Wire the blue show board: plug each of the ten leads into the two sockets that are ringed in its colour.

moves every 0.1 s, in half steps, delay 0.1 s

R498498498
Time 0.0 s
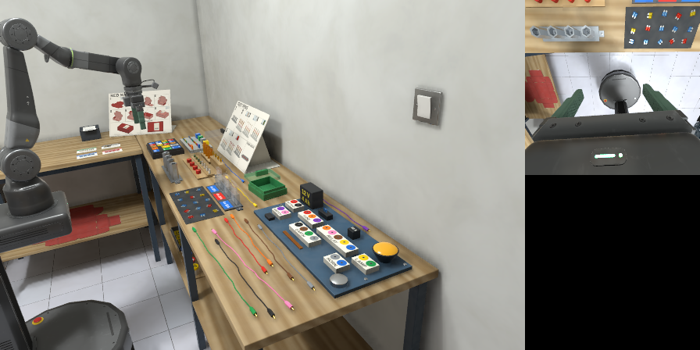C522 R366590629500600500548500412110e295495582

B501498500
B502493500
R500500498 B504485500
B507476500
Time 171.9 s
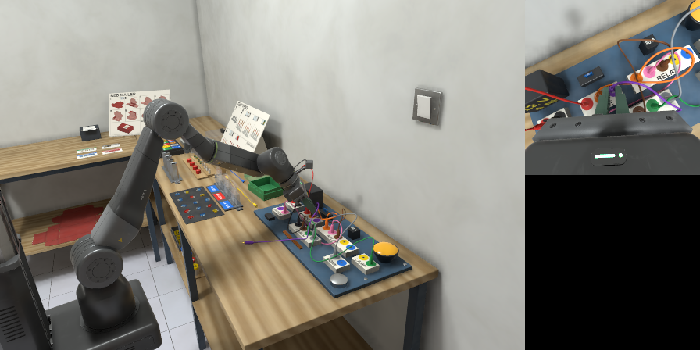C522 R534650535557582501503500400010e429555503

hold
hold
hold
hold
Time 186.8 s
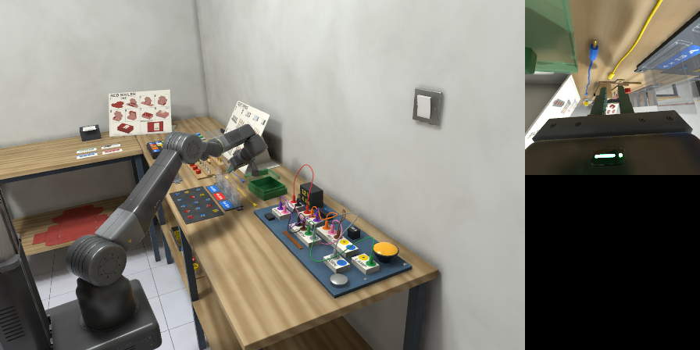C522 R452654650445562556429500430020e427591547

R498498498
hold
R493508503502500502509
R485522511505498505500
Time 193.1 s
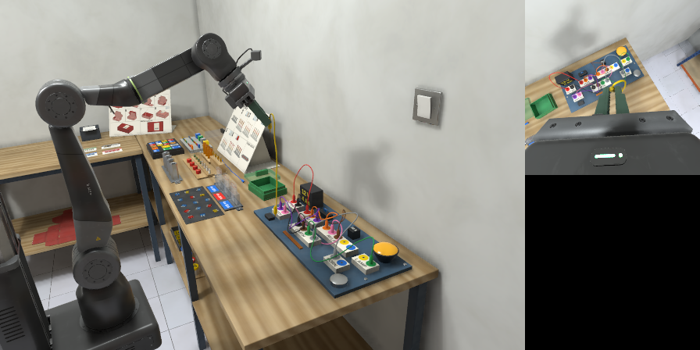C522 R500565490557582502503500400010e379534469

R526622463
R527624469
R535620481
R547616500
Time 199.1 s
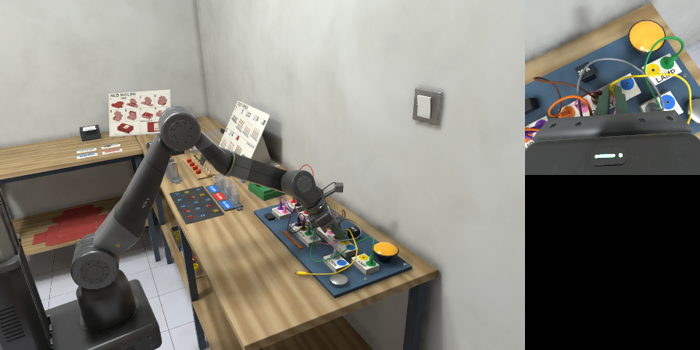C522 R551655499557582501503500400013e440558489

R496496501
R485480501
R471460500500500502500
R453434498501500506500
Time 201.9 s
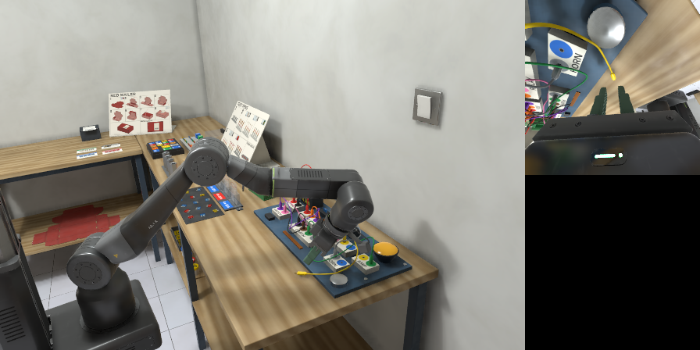C522 R520653468452584526452500412018e461576468

R484540507503492505500
R487532505
R487528505502498502500
R491520504
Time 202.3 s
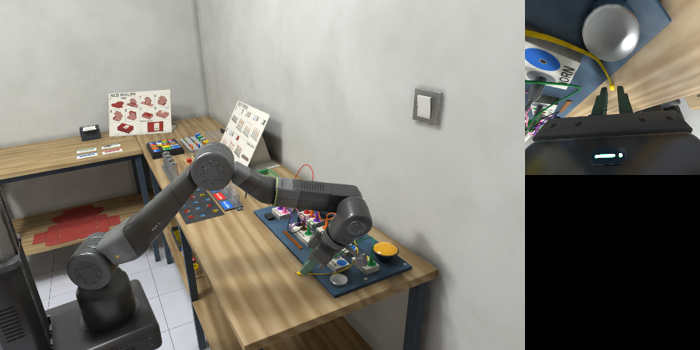C522 R517662470448582525457500410018e463578469

R493514503
hold
hold
R496502501500500500483
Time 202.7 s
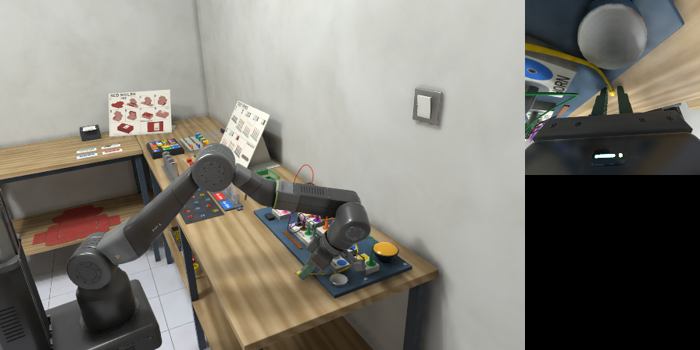C522 R517664470447581525457500410017e463579469

hold
hold
hold
R497500503498500498500
R500484502495498487500
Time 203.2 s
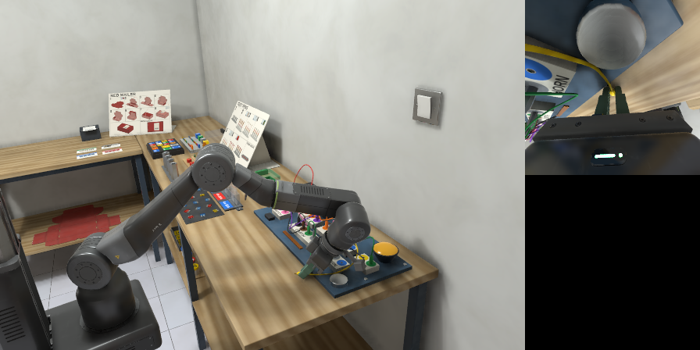C522 R517664470447581525457500410010e463579469

R504464501487494473500
R513442499481488457500
R521434498479478444500
R531436500480468441500
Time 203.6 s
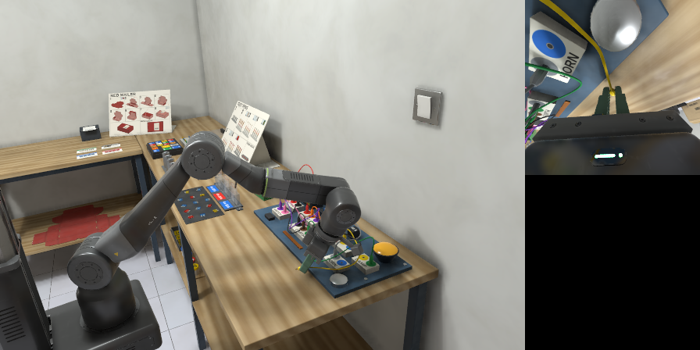C522 R519656470467593513463500407010e450564473

R537442500484464441500
R543448499488460442500
R543450499494458441500
R543450501498458442500
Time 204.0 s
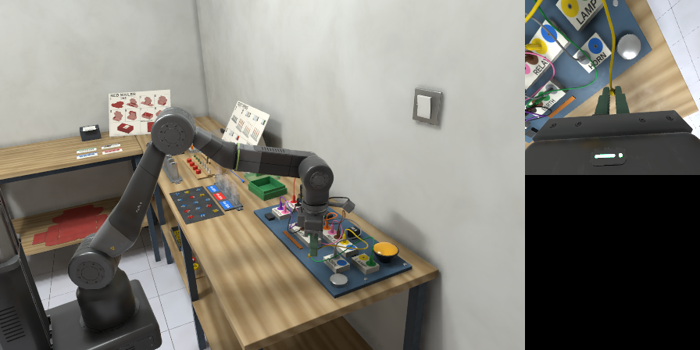C522 R527644470507600500491500400010e435552475

R543450499502458443500
R545454499506458444500
R549462502512460445500
R559480511514464452500
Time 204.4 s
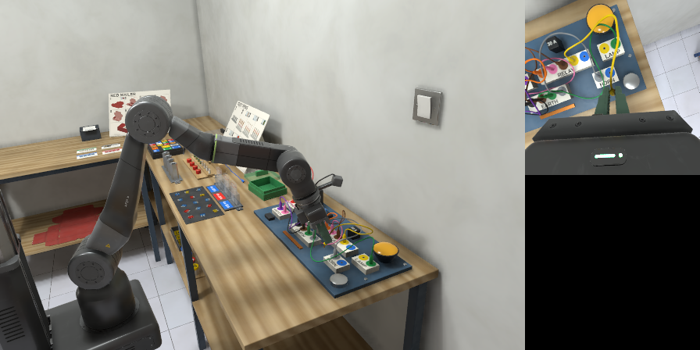C522 R537635470545588510522500402010e425546471

R568502517512470462500
R569528521509480475500
R560544523505490487500
R548548523
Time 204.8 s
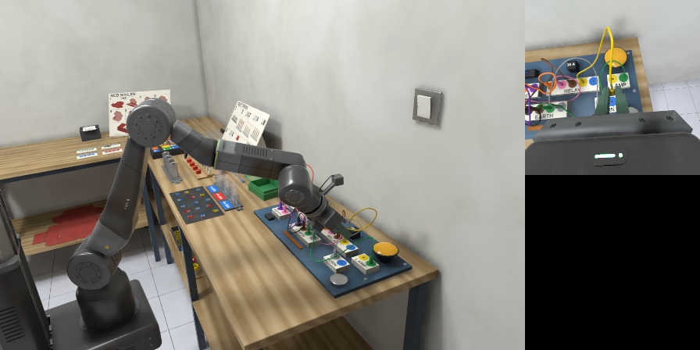C522 R551637473561574527540500408010e434551469

R539544521
R529538516
R522534513
R514526509
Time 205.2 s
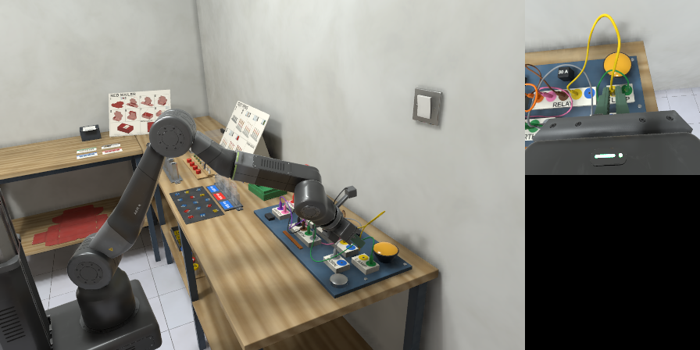C522 R559647477562573527541500409010e443558471

R509516506
R503506503
R500500500
hold
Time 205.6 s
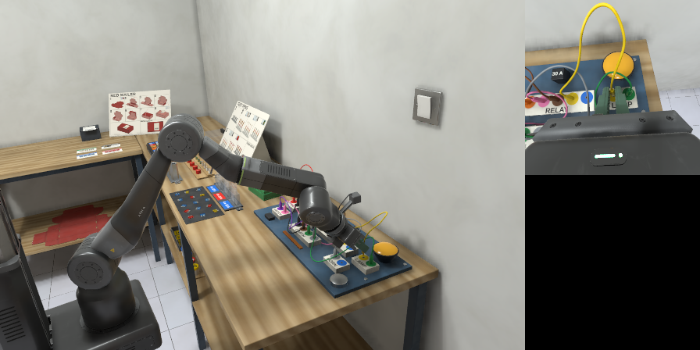C522 R562650478562573528541500409010e445559472

hold
hold
R498502502
R498506502
R498508502
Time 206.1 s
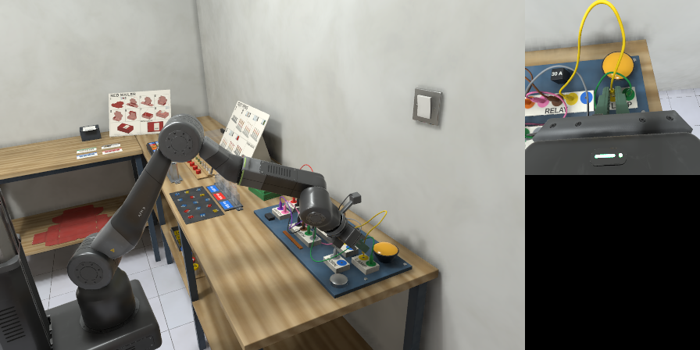C522 R562651478562573527540500409010e445560472

R498510500
R498514500
R498520502
R498526502
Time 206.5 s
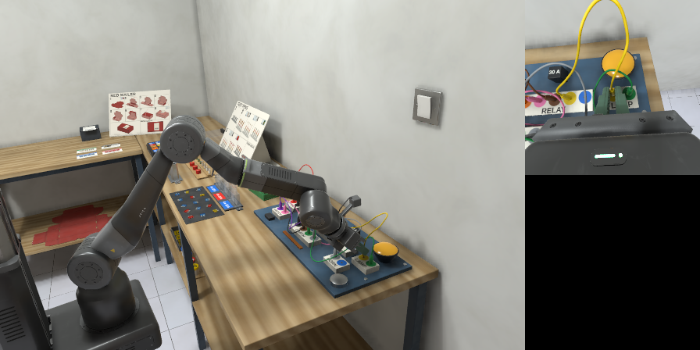C522 R562653478562573528541500409010e446560472

R498530502
R498526502
hold
R498512502
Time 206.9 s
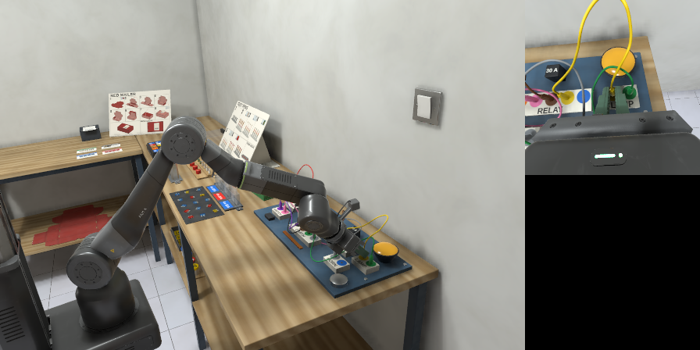C522 R562655478564572528540500409010e447561471

R498504502
R498500502
hold
hold
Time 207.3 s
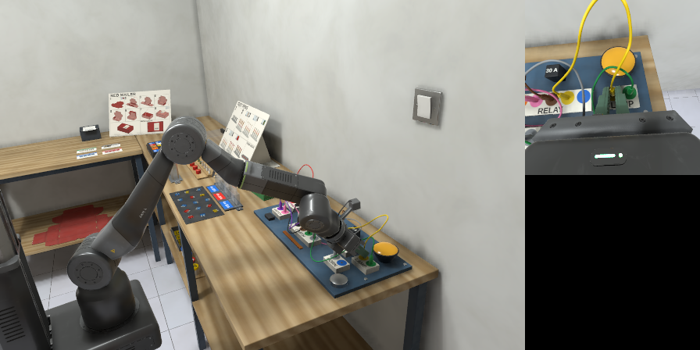C522 R562655478563573528540500409010e447561472

R498500500500500500510
hold
hold
hold
hold
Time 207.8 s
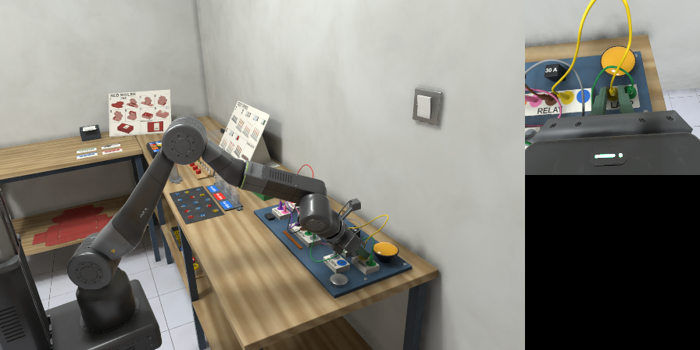C522 R562655478562573528540500409020e447561471

hold
R488486497
R471468490500500502500
R451442481499500504500
R432422475496500507500
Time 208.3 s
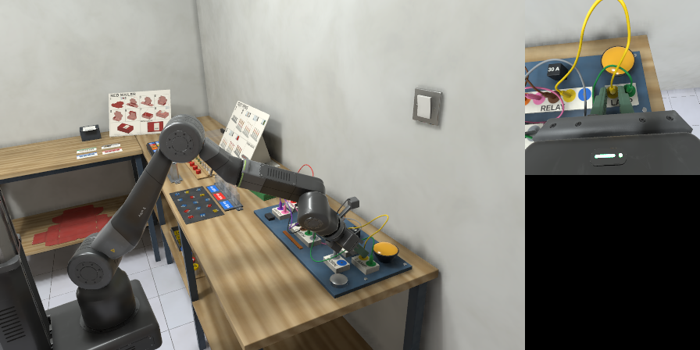C522 R558651476562574527540500409020e441556470

R418412480495504513500
R413412498492508519500
R416430531491516523500
R426454570493526523500
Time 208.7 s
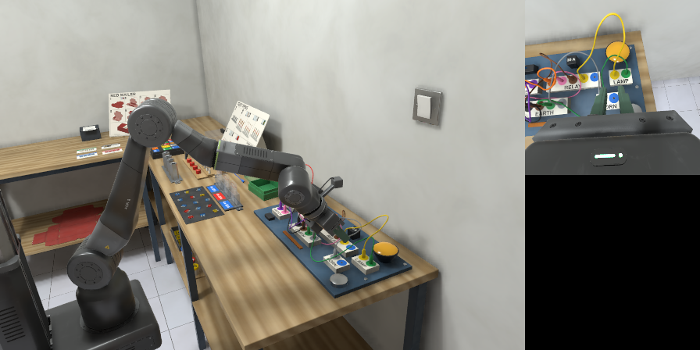C522 R541633474555581522537500407020e423545472

R436478599494532519500
R444490611494534517500
R447496613496536518500
R449496614501536516500
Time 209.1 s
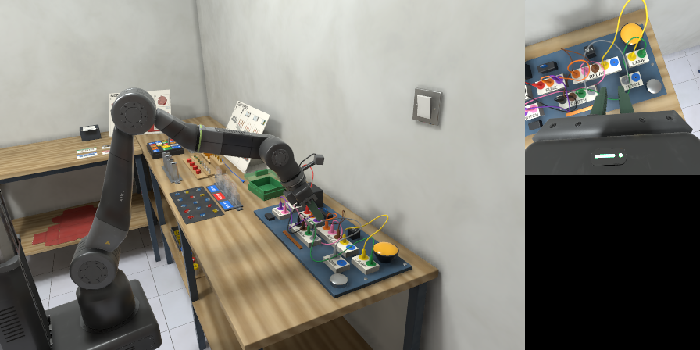C522 R528629494546589506514500401020e416543482

R449498616501536516500
R449498614503536517500
R449498616503536517500
R449498616504536517500
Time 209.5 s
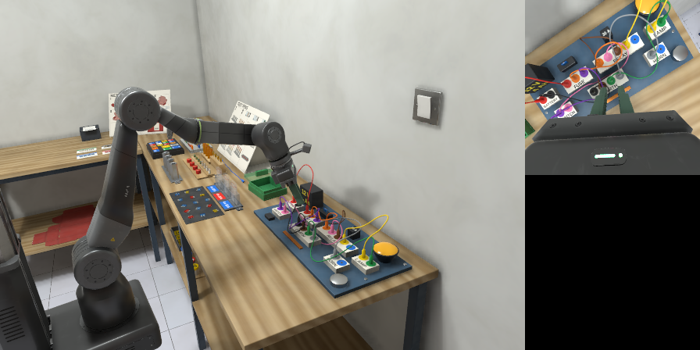C522 R518628519535594496487500401020e416545493

R449496616504536517500
R449498616507536516500
R447498615507536516500
R447498615509536516500
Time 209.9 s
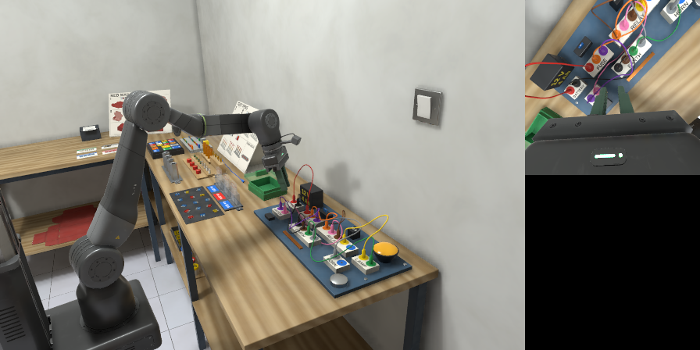C522 R507628544522597491462500408020e417550505

R449496616509536514500
R448496618511536515500
R448498618511536515500
R448498618512538513500
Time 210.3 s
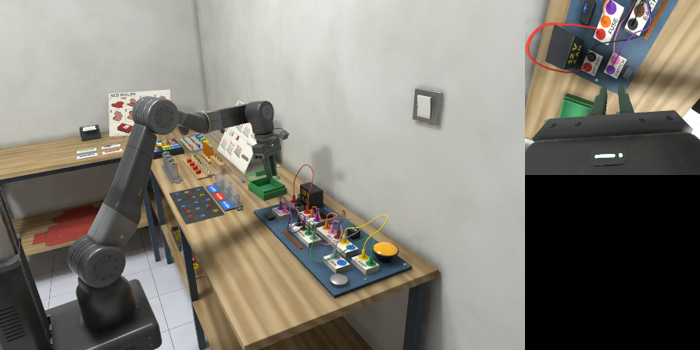C522 R496627569509599493438500421020e419557518

R446498617514538513500
R446496617516536512500
R449496616516536512500
R448496618516538510500
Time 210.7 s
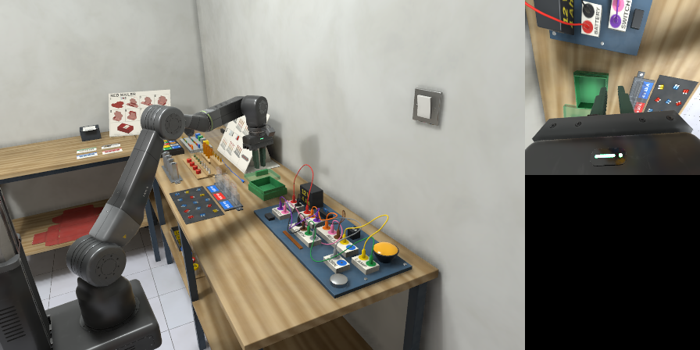C522 R485627595499600502419500441020e419566531

R448498618517538508500
R448500618517536508500
R449506616519532508500
R449514616519528506500
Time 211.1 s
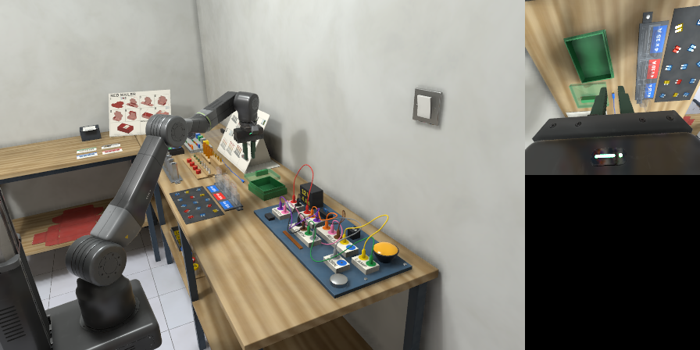C522 R474627621495599513406500465020e417577543

R450524610522522505500
R454540603522514505500
R463544588520508504500
R470542573518502504500
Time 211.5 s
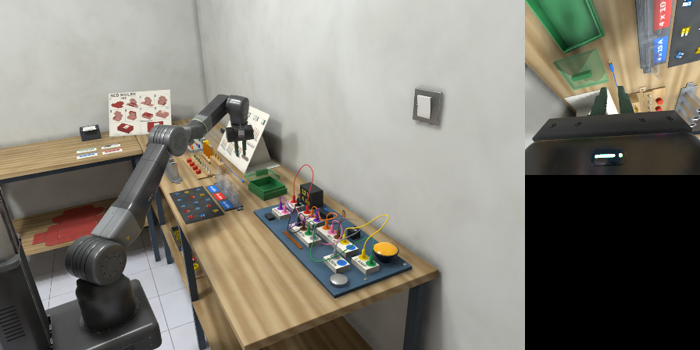C522 R464634644494596528402500478020e414588552

R476534554514500503500
R481524539510500502500
R489514524508500502500
hold
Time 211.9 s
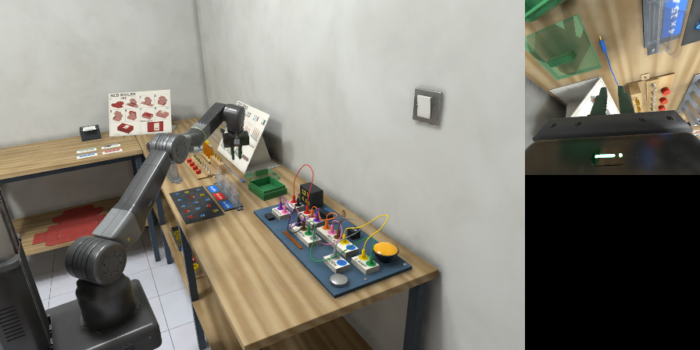C522 R459641655492593536402500479020e413594556

hold
hold
hold
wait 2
R501498494
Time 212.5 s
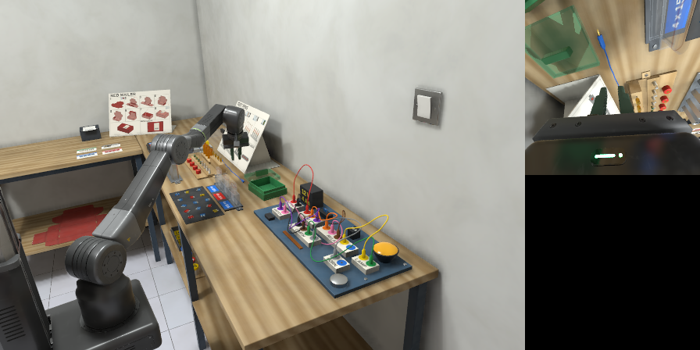C522 R459642656492593537402500479020e413593556

hold
hold
hold
R494524507504498501500
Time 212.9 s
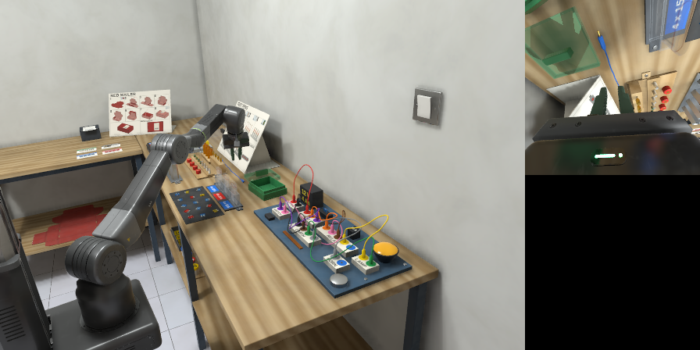C522 R459642656492593537402500479020e413593556

R492550519510496502500
R491562523512496503500
R493558521512496503500
R494550519510498502500
